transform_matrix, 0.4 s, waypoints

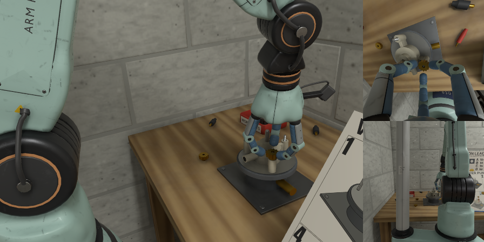R 376 68 117, 5 18 -98, -59 -79 -18, 28, tips 0 -23 146, 18 11 145, -19 11 146. Base. Camera 119 -375 421, 16 89 -42, 97 -21 -9
matrix: 0.806 -0.590 0.051 0.376 -0.588 -0.788 0.183 0.068 -0.068 -0.178 -0.982 0.117; gripper: 0.028; thumb: 0.000 -0.023 0.146; index: 0.018 0.011 0.145; middle: -0.019 0.011 0.146
base: 0.000 0.000 0.000

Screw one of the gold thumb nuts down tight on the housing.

matrix: 0.969 0.241 0.050 0.376 0.227 -0.955 0.189 0.068 0.093 -0.172 -0.981 0.117; gripper: 0.032; thumb: 0.000 -0.024 0.147; index: 0.020 0.012 0.146; middle: -0.021 0.011 0.147
